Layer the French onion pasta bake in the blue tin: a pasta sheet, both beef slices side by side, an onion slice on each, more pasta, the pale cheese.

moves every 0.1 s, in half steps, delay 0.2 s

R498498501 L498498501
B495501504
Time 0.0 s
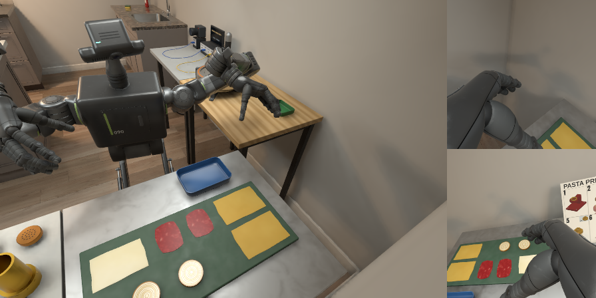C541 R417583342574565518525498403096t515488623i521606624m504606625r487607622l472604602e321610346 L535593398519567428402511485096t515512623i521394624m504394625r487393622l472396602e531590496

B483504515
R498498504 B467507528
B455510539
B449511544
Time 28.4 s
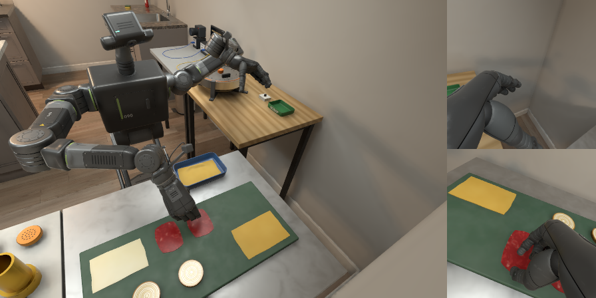C541 R487653349531593521550503413011t515528624i516565626m507543574r490540566l478539560e380607361 L536593450531567432406511468096t515512623i521394624m504394625r487393622l472396602e516590546

R497500500t500495500i499505500
R497502500t500494500i499506500
R494502500
R494502500
R494504500
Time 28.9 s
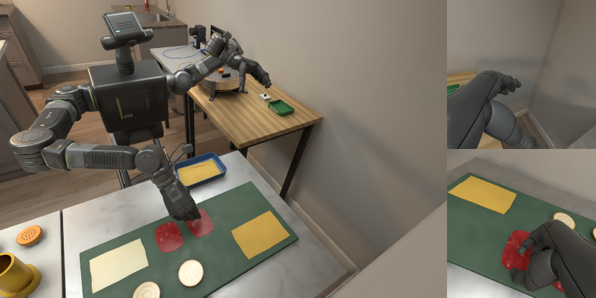C541 R487654349531593521550503413017t515525624i515569626m507543574r490540566l478539560e380607361 L536593450531567432406511468096t515512623i521394624m504394625r487393622l472396602e516590546

R497508500
R497508500
R498506501
R497506500
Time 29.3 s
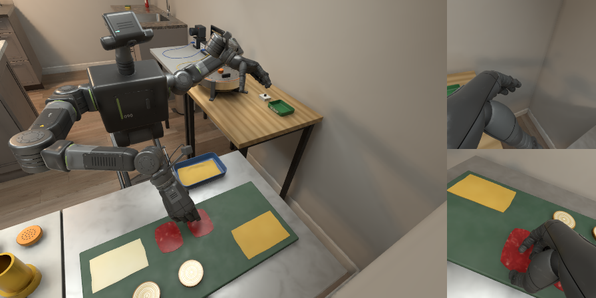C541 R487655349531593521550503413020t514523624i515571626m507543574r490540566l478539560e380609361 L536593450531567432406511468096t515512623i521394624m504394625r487393622l472396602e516590546

R498498501
Ri500501499
hold
R497498500
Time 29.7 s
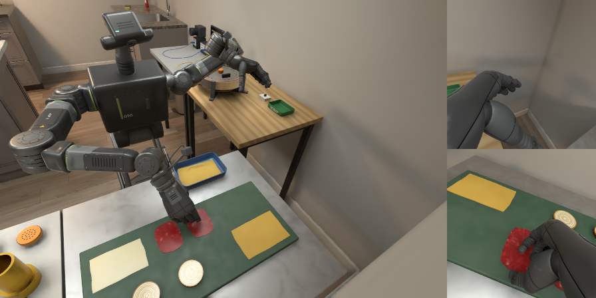C541 R487656348531593521550503413020t514522624i515571626m507543574r490540566l478539560e380609361 L536593450531567432406511468096t515512623i521394624m504394625r487393622l472396602e516590546

Ri500501500
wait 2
R497500500i500500501
R494500505
R491500514
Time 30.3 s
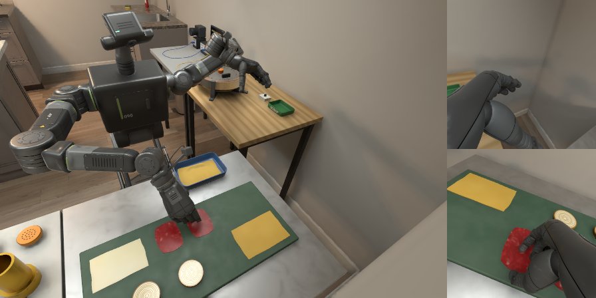C541 R487656348531593521550503413020t514522624i515572625m507543574r490540566l478539560e380609361 L536593450531567432406511468096t515512623i521394624m504394625r487393622l472396602e516590546

R487500522
R482502529
R481502530497500500500i500498499
R482504529492500497500i500497499
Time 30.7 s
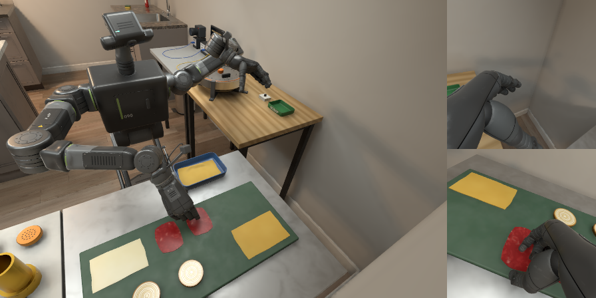C541 R485656351531593521550503413021t514522624i515573626m507543574r490540566l478539560e378608361 L537593450531567432406511468096t515512623i521394624m504394625r487393622l472396602e516590546

R486506520485500492500i500497499
R491506514480500489500
R494506508477500486500i500498500
R495506507477500486500
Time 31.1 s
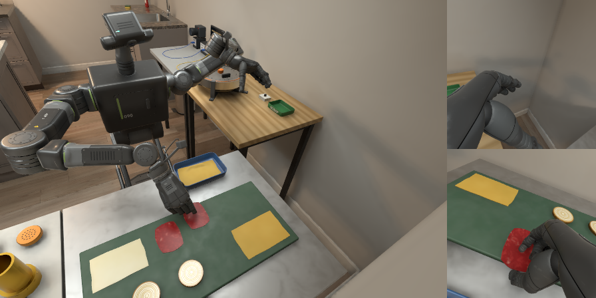C541 R483656356535593513549494413020t514522624i515572625m507543574r490540566l478539560e375608360 L536593450531567432406511468096t515512623i521394624m504394625r487393622l472396602e516590546

R495504504482500489500
R497502503489500494500
hold
hold
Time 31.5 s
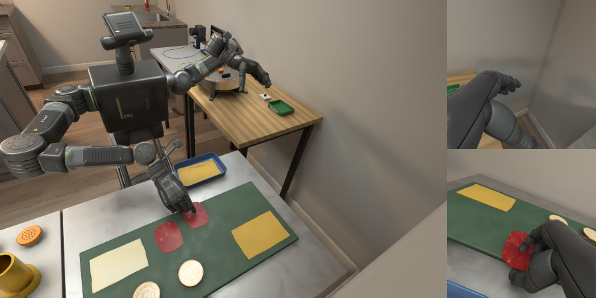C541 R483657356543590500548476415020t515522624i515571625m507543574r490540566l478539560e372612359 L536593450531567432406511468096t515512623i521394624m504394625r487393622l472396602e516590546

R498502501t501502500i500498500
Rt501505500i500496500
R498502501499500498500t500504500
R498502501497500497500t500504500i500495500
R495502504496500498500t500504500i500494500
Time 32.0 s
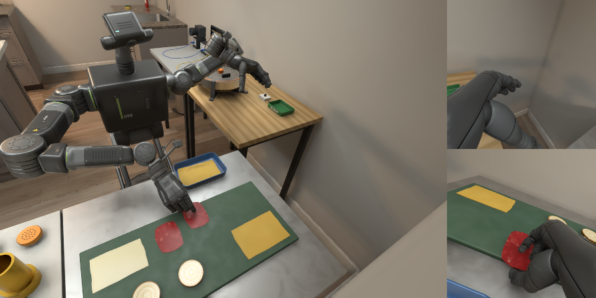C541 R483657356544590499548476416016t515525624i515570626m507543574r490540566l478539560e372612359 L536593450531567432406511468096t515512623i521394624m504394625r487393622l472396602e516590546

R495504507496500498500t500504500i500494500
R494504508496500498500t500504500i500497499
R494504508496500498500t499504500
R494504508
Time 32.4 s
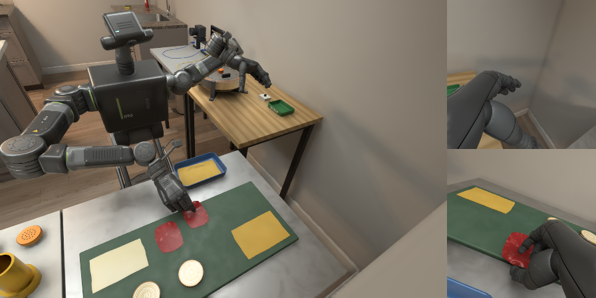C541 R482657356545589496547472417011t515530624i515569626m507543574r490540566l478539560e372613359 L536593450531567432406511468096t515512623i521394624m504394625r487393622l472396602e516590546

R494502508499500498500t500504500
R494502508t500504500i500498500
R494502505t500504500
R494502508500500500500t500504500
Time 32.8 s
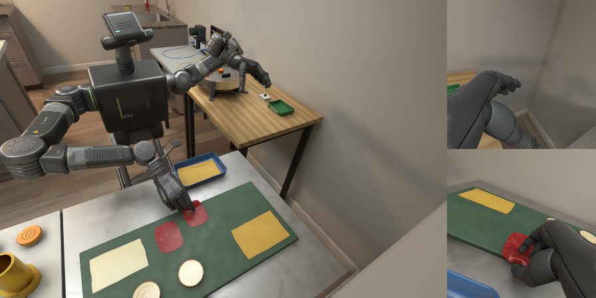C541 R482658358547588494547469417008t515534624i515570626m507543574r490540566l478539560e372614359 L536593450531567432406511468096t515512623i521394624m504394625r487393622l472396602e516590546

R492502509t500504500
Rt500504500
Rt500504500
Rt500504500
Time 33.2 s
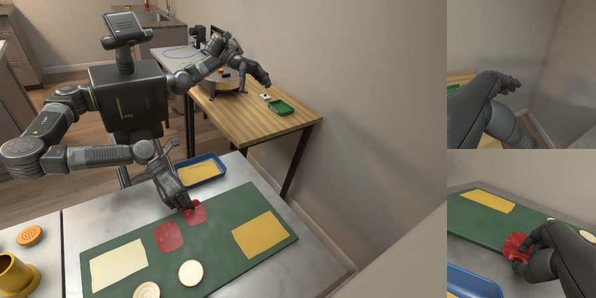C541 R481658359547588493547469417004t515539624i515571626m507543574r490540566l478539560e371614359 L536593450531567432406511468096t515512623i521394624m504394625r487393622l472396602e516590546

Rt500505500
Rt500505500
hold
Rt500501499i501493499
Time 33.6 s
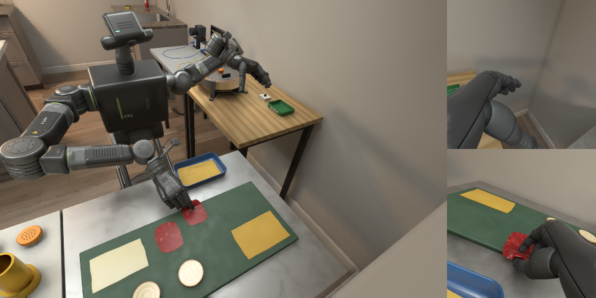C541 R481658359547588493547469417000t515543625i515571626m507543574r490540566l478539560e371614359 L536593450531567432406511468096t515512623i521394624m504394625r487393622l472396602e516590546

Rt501509497i502484497m500500498r500500499l500500499
R497500503t502516494i503477494m500500497r500500497l501500497
Rt502518492i503475492m500500497
R497500505m500500497r500500497l501501497
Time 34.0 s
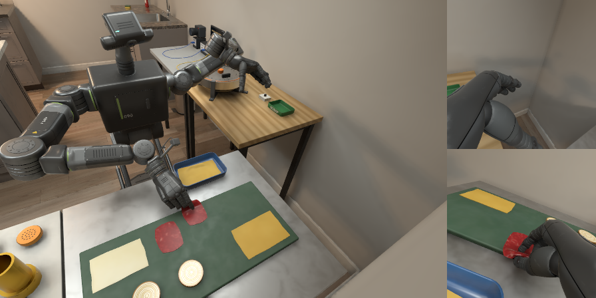C541 R481658359547588493547469417000t515548624i515569626m507543574r490540566l478539559e371614359 L536593450531567432406511468096t515512623i521394624m504394625r487393622l472396602e516590546

R497500505t501516493i503478493m500500497r500500497l501501497
R495500504t502516493m500500497
Rm500500497r500500497l500500498
R498496501m500500497l500500498
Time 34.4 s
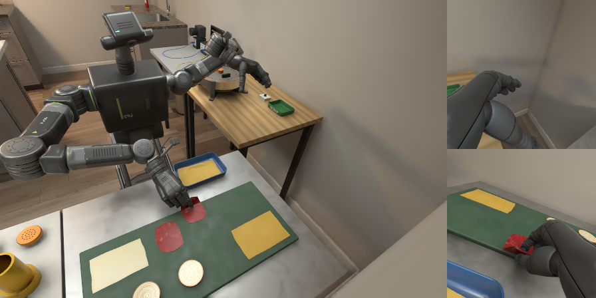C541 R481658360547588493547469417000t515551623i515565625m507544570r490540562l479540556e371614359 L536593450531567432406511468096t515512623i521394624m504394625r487393622l472396602e516590546

R499488498500500500500i504478492m500500497r500501497l500500498
R502474496t502517493m500500497l500501498
R505454493499502498500m500500497
R509436498497502497500m500500497r500501499
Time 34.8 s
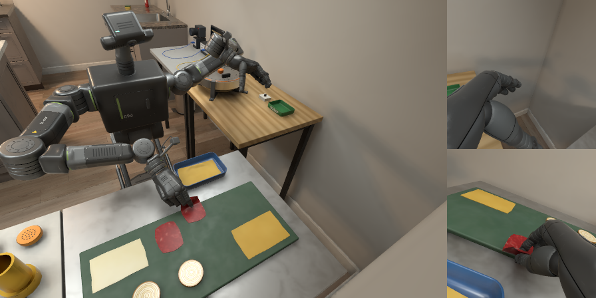C541 R480657360547588493547469417000t515551623i515565626m507544567r490540559l479540553e371613359 L536593450531567432406511468096t515512623i521394624m504394625r487393622l472396602e516590546

R515418505496504498500m500500497l500501499
R520410520495504497500r499501499e532444512
R529414546495504497500r499501499
R535428570495504497500
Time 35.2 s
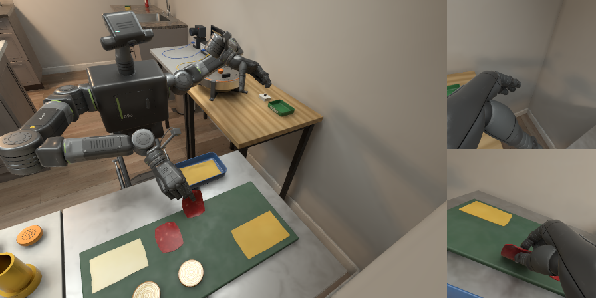C541 R483642360548587490545467417000t516551623i516565626m507545564r490541557l478541551e374604360 L536593450531567432406511468096t515512623i521394624m504394625r487393622l472396602e516590546

R538452592493506498500r500501499
R534476600495506497500
R531496600495504497500
R526508591496504498500
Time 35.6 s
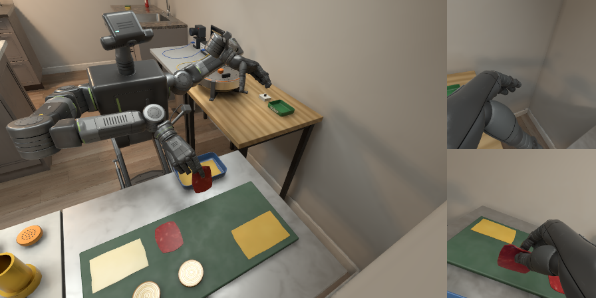C541 R491630375549586485541462417000t516551623i516565626m507546564r490542556l478542551e389596366 L537593450531567432406511468096t515512623i521394624m504394625r487393622l472396602e516590546

R520514575
R516516558499500498500
R510514536
R506510522
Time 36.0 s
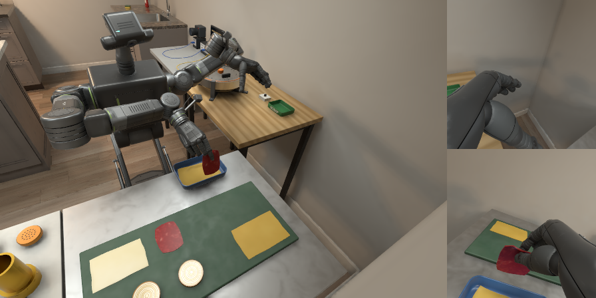C541 R496631391549585482539460417000t516551623i516565626m507546564r490543556l478542551e400595372 L537593450531567432406511468096t515512623i521394624m504394625r487393622l472396602e516590546

R504504510
R500500503
hold
hold
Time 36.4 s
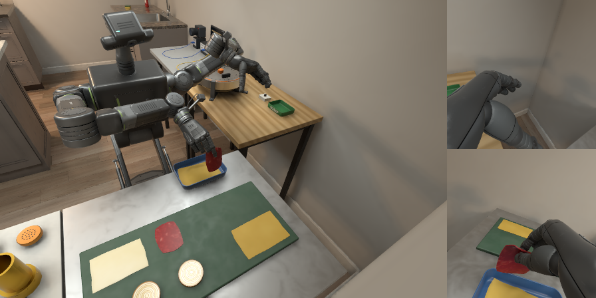C541 R498634397550585482539459417000t516551623i516565626m507546564r490543556l478542551e405597374 L536593450531567432406511468096t515512623i521394624m504394625r487393622l472396602e516590546

hold
hold
hold
hold
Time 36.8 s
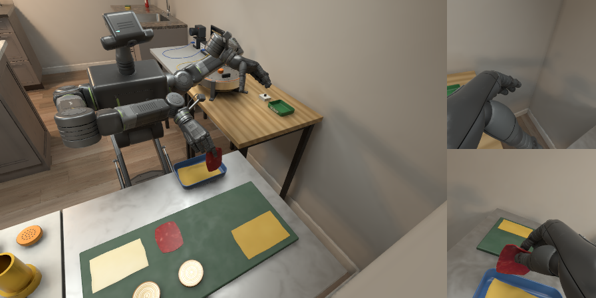C541 R498634397550585482539459417000t516551623i516565626m507546564r490543556l478542551e405597374 L536593450531567432406511468096t515512623i521394624m504394625r487393622l472396602e516590546

hold
R496512498
R495526497500502500500
R496542498
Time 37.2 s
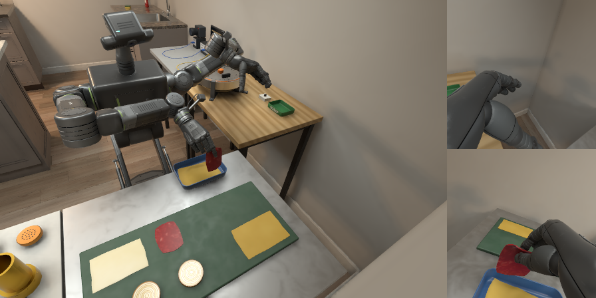C541 R498634397550585482539459417000t516551623i516565626m507546564r490543556l478542551e405597374 L536593450531567432406511468096t515512623i521394624m504394625r487393622l472396602e516590546

R498548501e507542496
R494542508e506552495
R489530515e506540498
R486522520e511526504
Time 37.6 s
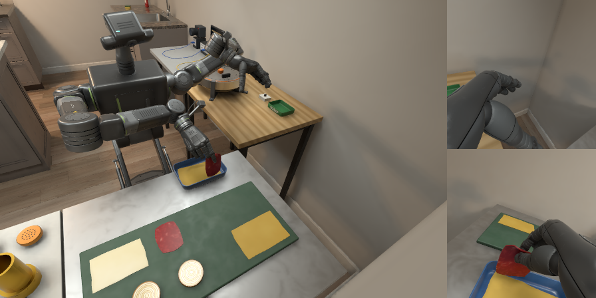C541 R498643396550585481538459417000t516551623i516565626m507546564r490543556l478542551e406605373 L537593450531567432406511468096t515512623i521394624m504394625r487393622l472396602e516590546

R486520523e511516506
R484522524
R486520523
R484522522
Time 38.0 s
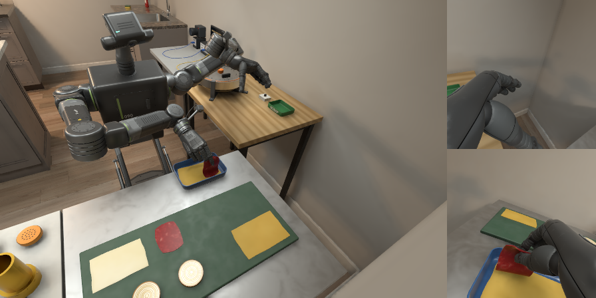C541 R496648400550585481538459417000t516551623i516565626m507546564r490543556l478542551e407608374 L536593450531567432406511468096t515512623i521394624m504394625r487393622l472396602e516590546

R484522522e510526505
R489514515e507526502
hold
hold
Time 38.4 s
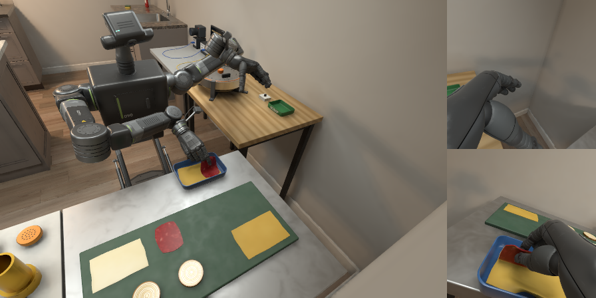C541 R493653405550585481538459417000t516551623i516565626m507546564r490543556l478542551e409612375 L536593450531567432406511468096t515512623i521394624m504394625r487393622l472396602e516590546

hold
hold
R500494494t501514494i503479493r500500501
R502488490t500502498i501486496m500499502r500499503l501499503
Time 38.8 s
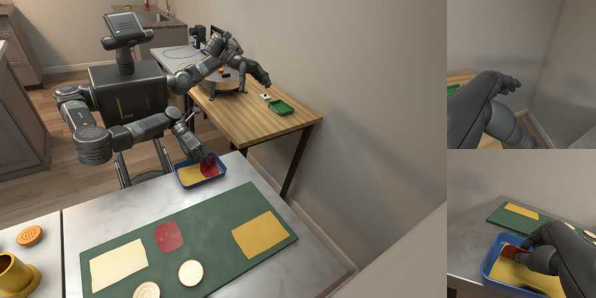C541 R493653406550585481538459417000t516551623i516565626m507546564r490543556l478542551e409613375 L536593450531567432406511468096t515512623i521394624m504394625r487393622l472396602e516590546

R500486494t500486501i500496499m500500504r500498508
R496486501t500479501i500502500m500499506r500499505l501498507
R494482508t500477500i500504500l500499504
R492478512t499486500r500500502
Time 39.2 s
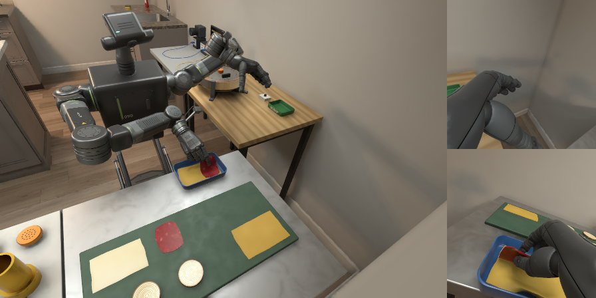C541 R493652404550585481538459417000t516544624i516562625m507545567r490541561l479540554e408612375 L536593450531567432406511468096t515512623i521394624m504394625r487393622l472396602e516590546

R489474515t499495500m499500502l500500502
R488470516m499500502r500500502
R489462518m500500502r500500502
R488458513m500500502l500500501e502464506
